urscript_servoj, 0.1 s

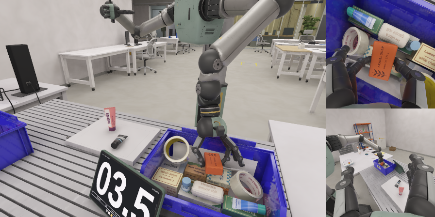R joints 53 43 -27 103 -64 42 152, 502 -52 577, -16 99 -7, 99 16 -2, 126, tips 0 -75 145, 23 74 147, 0 74 147, -23 74 147. L joints 90 84 -127 88 -52 -20 -110, 372 683 118, 4 36 -93, 92 -39 -11, 45, tips 0 36 145, 23 -77 145, 0 -26 146, -23 -77 145. Torso joints 866. Camera 698 1044 510, -35 -84 -41, -92 38 1
servoj([0.9213, 0.7478, -0.4723, 1.7994, -1.1084, 0.7378, 2.6527]) # right
rq_move(0) # right
set_thumb([0.000, -0.075, 0.145]) # right
set_index([0.023, 0.074, 0.147]) # right
set_middle([0.000, 0.074, 0.147]) # right
set_ring([-0.023, 0.074, 0.147]) # right
servoj([1.5677, 1.4651, -2.2093, 1.5302, -0.9135, -0.3442, -1.9175]) # left
rq_move(164) # left
set_thumb([0.000, 0.036, 0.145]) # left
set_index([0.023, -0.077, 0.145]) # left
set_middle([0.000, -0.026, 0.146]) # left
set_ring([-0.023, -0.077, 0.145]) # left
set_torso([0.866])

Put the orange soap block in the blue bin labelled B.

servoj([0.9201, 0.7484, -0.4712, 1.8008, -1.1082, 0.7382, 2.6532]) # right
servoj([1.4416, 1.4251, -2.1472, 1.4752, -0.8483, -0.3248, -1.9192]) # left
rq_move(195) # left
set_thumb([0.000, 0.020, 0.142]) # left
set_middle([0.000, -0.003, 0.138]) # left
